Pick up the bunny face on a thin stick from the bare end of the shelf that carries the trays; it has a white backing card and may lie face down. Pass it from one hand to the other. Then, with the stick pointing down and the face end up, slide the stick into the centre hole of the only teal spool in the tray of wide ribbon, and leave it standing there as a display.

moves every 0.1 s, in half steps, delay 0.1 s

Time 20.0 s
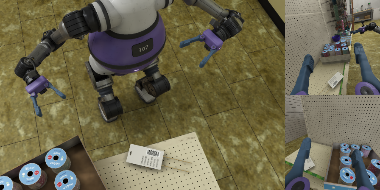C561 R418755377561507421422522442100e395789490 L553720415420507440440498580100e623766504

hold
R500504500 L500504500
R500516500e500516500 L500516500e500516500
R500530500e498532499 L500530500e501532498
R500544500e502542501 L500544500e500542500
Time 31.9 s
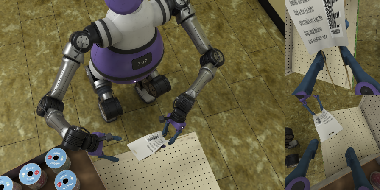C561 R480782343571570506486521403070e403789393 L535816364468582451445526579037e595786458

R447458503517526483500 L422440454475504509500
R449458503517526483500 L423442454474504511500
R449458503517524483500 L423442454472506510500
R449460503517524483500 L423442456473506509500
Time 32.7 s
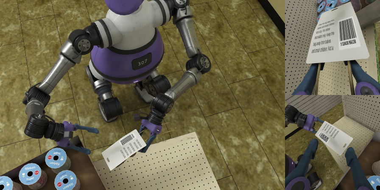C561 R458764344586551492462551423070e387789404 L503793346455556430446545571035e576781447

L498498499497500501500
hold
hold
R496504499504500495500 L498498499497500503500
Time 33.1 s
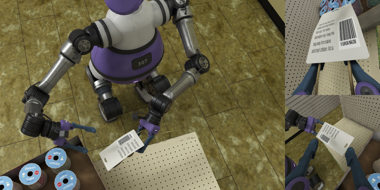C561 R458764345586550492462552423070e387789404 L503792346454554430446546571035e575781447

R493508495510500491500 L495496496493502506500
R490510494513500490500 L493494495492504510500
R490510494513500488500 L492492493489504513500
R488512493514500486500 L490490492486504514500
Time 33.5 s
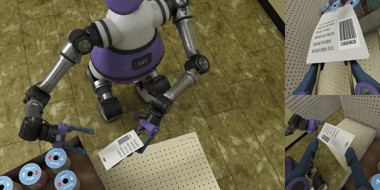C561 R456765343590544495467561428070e388792405 L501791345449546427444546569035e576784448

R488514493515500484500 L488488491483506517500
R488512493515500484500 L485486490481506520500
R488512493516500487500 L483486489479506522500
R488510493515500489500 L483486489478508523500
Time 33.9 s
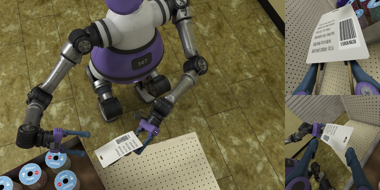C561 R452769342595532500475574437070e390796407 L497788343439525425440547564035e574789450

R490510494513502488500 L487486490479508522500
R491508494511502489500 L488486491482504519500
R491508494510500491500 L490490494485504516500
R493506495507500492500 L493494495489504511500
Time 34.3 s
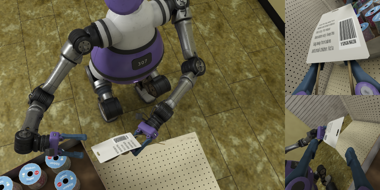C561 R450770340597525502480580443070e391798407 L495785341434508425436547561035e573792450

R495506496507500494500 L495494496491502507500
R496502499504500495500
R500500500 L500500500499500502500
L502500501499500502500
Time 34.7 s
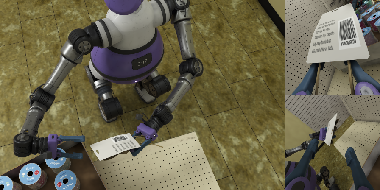C561 R450771340598521503483582446070e391799408 L495785340433503425435547560035e571793451

L500500500
hold
hold
R532508502502498501500
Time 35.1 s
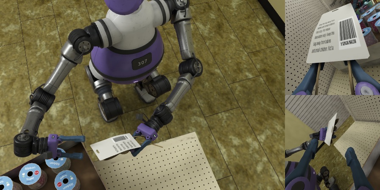C561 R450771340598522503483582446070e391799408 L495785340433502425435547560035e570794451

R565516504506496502500
R582520505e532518489
R579518506502498501485e536522491
R569516506
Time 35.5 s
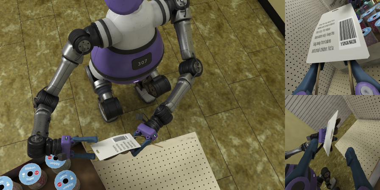C561 R466775341597523506484583447070e398802406 L494784340433502425435547560035e570794451

R552512504
R530506501
hold
hold
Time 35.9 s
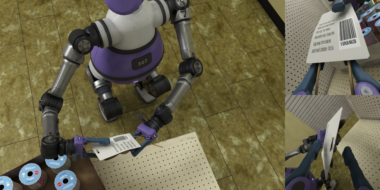C561 R473776341597523506484584447055e401804405 L495784340433502425435547560035e570794451

R500500500500502500469
hold
R500502500
hold
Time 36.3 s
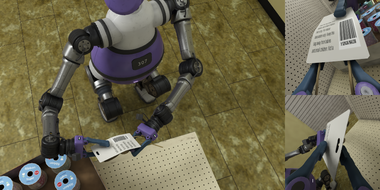C561 R473777341597523505483584448028e401804405 L495785340433502425435547560035e570794451

hold
R502500501500498500494
hold
hold
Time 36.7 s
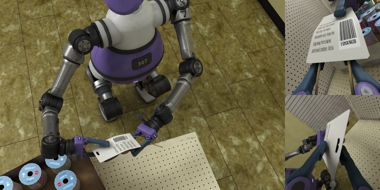C561 R474776341597522506484584447028e401804405 L495785340433502425435547560035e570794451

hold
L500500500500500500540
L500500500500500500540
L500500500500500500540
L498500499500500500533
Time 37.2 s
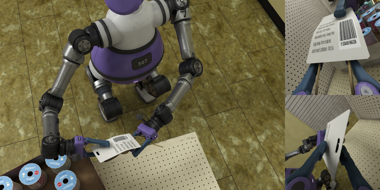C561 R474777341597522506484584448028e401804405 L495785341433502425435547560070e570794451

hold
hold
R500500500
hold
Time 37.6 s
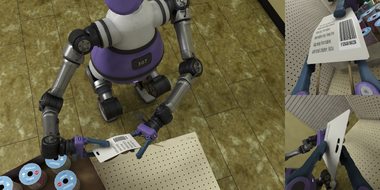C561 R474777341597523506484584448028e401804405 L494785341433502426435547560090e570794451

L510498513502500501500
L530496538503502499500e561496515
R494494500500502504500 L538494562505508498500e581496528
R483488500498506510500 L528488580512518496500
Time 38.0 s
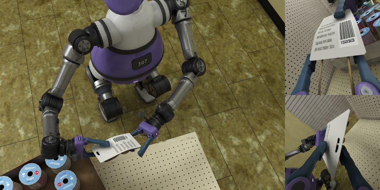C561 R473777341597523506483584448028e400803405 L499784346432504426436547561090e581793454

R470478499497508518500 L517482586517526494500
R458470498496510526500 L511480586519528495500
R449466497494512530500 L506480582521530495500
R445464498494514532500 L504478581522530494500
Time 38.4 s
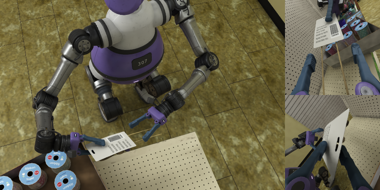C561 R466771341592539499467578447028e392794404 L503781364421515441450540577090e595790460

R445464498493514534500e462440493 L503478579519530495500
R445466498493512534500 L503482572517528496500
R445466498496512533500 L503484562515524495500
R443466497496512533500 L503486551512520496500
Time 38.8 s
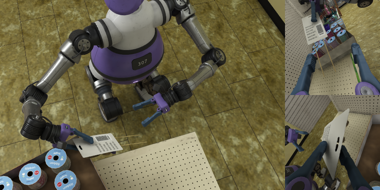C561 R454763341579560488443564448028e383780403 L504776380412526461468530590090e601786462

R443470497494514532500 L502492533510512497500
R443472497494514532500 L500496515504506500500
R445472498493512534500
R445472498495512535500e485446505
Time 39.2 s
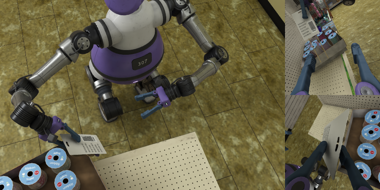C561 R439756340557579476422542453028e379767403 L504775387409529469476525594090e602785463

R442476499496514533500e487450506
R442478499494514532500e493460502
R443482497493512534500e496470500
R443486497493512534500e498478499
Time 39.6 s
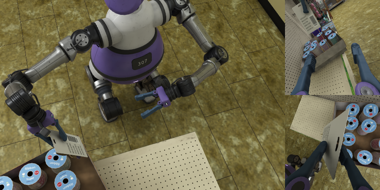C561 R426751340532589468410518461028e377758404 L504775387409529469476525594090e602785463

R444488499494514532500e498484499
R451492500495512528500e496486500
R458494498497510525500e495488502
R464496499496508520500e495484507 Le500500500
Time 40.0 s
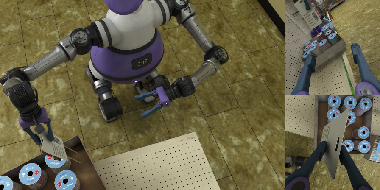C561 R416749339511592463405499468028e376755405 L504775387409529469476525594090e602785463

R477496499497506514500e494488509
R489498500e499494504
R500500500501500503500e502498501
hold
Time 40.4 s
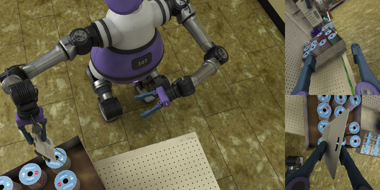C561 R412749339502592462405490472028e375753406 L504775387409529469476525594090e602785463

hold
hold
R500502500497500501500
R499502502497500503500
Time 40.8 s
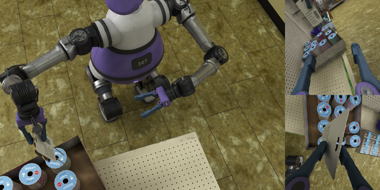C561 R412749339501592461405489472028e375753406 L504775387409529469476525594090e602785463

R497502503498498506500
R497502503497498507500
R496502505494500509500
R496506505494500510500
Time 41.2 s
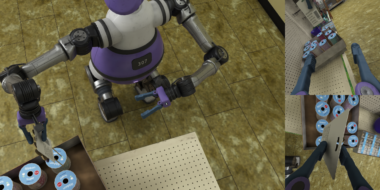C561 R411749340496591459406483471028e374753407 L504775387409529469476525594090e602785463

R496514505494500509500
R497524503495500507500
R495538502
R494548500
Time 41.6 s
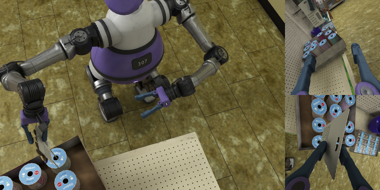C561 R411755341491589455407477472028e370752412 L504775387409529469476525594090e602785463

R494552498
R496552499
R496552499501500498500
R496552499
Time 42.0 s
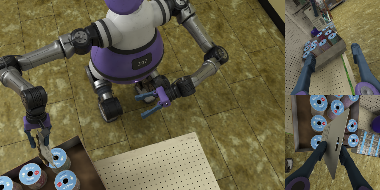C561 R409766340492589456407478472028e366750420 L504775387409529469476525594090e602785463

R496550499501500498500
R496548499
R496540499501500498500
R498528499501500498510
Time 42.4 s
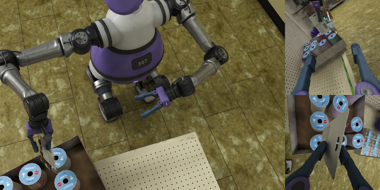C561 R409777340493590456406479472028e364748424 L504775387409529469476525594090e602785463

R500514500500500500503
R500504500
R500500500501500498500
R500500500501500496500
